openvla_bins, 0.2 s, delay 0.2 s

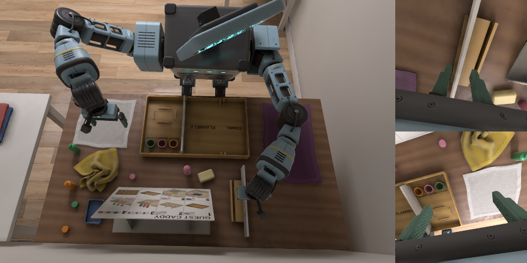R -336 -31 949, -1 39 92, -100 -5 1, 110. L 208 271 1035, -1 38 93, -100 -1 0, 34. Base. Camera 1157, 1 -39 -92

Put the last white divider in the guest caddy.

128 128 128 128 128 128 255 128 135 143 128 128 128 78 128 128 128
